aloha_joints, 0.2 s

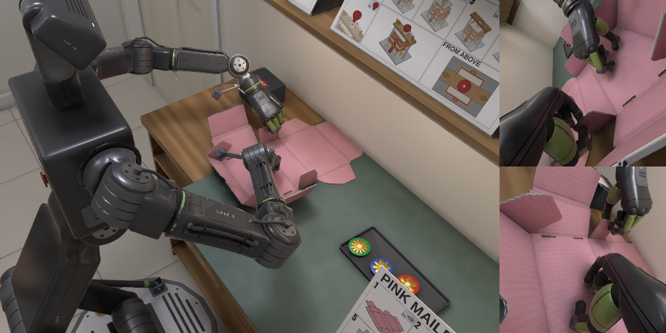R joints 56 27 -84 96 40 -49 32, 465 6 796, 0 1 -100, 70 71 1, 18, tips 16 23 104, 17 69 106, 6 43 72, -10 40 64, -22 39 58. L joints 60 34 -70 65 107 -51 -83, 580 124 840, 28 -13 -95, 1 99 -14, 0, tips 17 -37 106, 19 -51 107, 6 -44 73, -10 -40 65, -21 -39 58. Torso joints 441. Base. Camera -70 -857 1893, 35 60 -72, 86 -51 -1
[1.044, 0.586, -1.230, 1.141, 1.873, -0.892, -1.450, 0.00, 0.017, -0.037, 0.106, 0.019, -0.051, 0.107, 0.006, -0.044, 0.073, -0.010, -0.040, 0.065, -0.021, -0.039, 0.058, 0.970, 0.469, -1.468, 1.667, 0.701, -0.861, 0.554, 0.19, 0.016, 0.023, 0.104, 0.017, 0.069, 0.106, 0.006, 0.043, 0.072, -0.010, 0.040, 0.064, -0.022, 0.039, 0.058, 0.441, 0.000, 0.000, 0.000]

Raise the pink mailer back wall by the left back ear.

[1.043, 0.608, -1.235, 1.193, 1.858, -0.881, -1.413, 0.00, 0.018, -0.047, 0.100, 0.021, -0.041, 0.101, 0.006, -0.044, 0.070, -0.010, -0.040, 0.062, -0.020, -0.040, 0.055, 0.955, 0.469, -1.476, 1.648, 0.692, -0.841, 0.548, 0.22, 0.017, 0.022, 0.106, 0.016, 0.071, 0.108, 0.006, 0.043, 0.073, -0.010, 0.041, 0.064, -0.021, 0.039, 0.058, 0.441, 0.000, 0.000, 0.000]
